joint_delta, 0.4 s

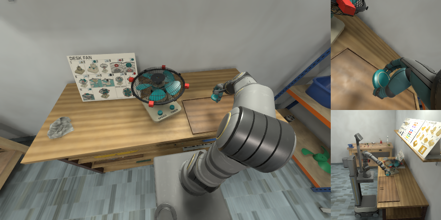R joints 42 -5 3 118 27 36 -44, 409 -207 149, 0 0 -100, 97 -22 1, 49, tips 13 8 105, 20 70 105, 6 70 105. Torso joints 492. Base. Head -9 53. Camera 13 147 607, 60 -9 -79, -15 -99 0

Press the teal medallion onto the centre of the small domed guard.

R460439598436373579736485t501516498i499492499m500491498
